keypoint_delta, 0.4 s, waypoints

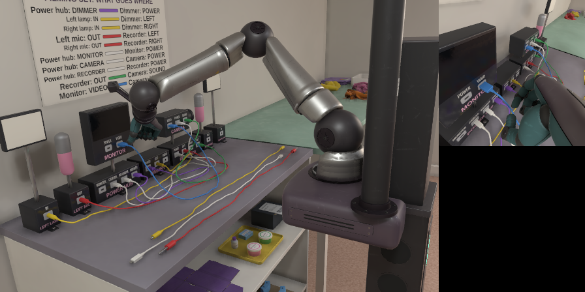R -277 324 1113, -48 86 18, 30 -3 95, 3, tips 18 34 105, 18 60 105, 6 43 73, -10 40 65, -21 39 59. Base. Camera 519, -1 30 95, 100 5 0

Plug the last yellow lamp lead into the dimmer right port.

R533530434510502430485503442t500496502i499504502m500500500r500500501l500500500 B500500500
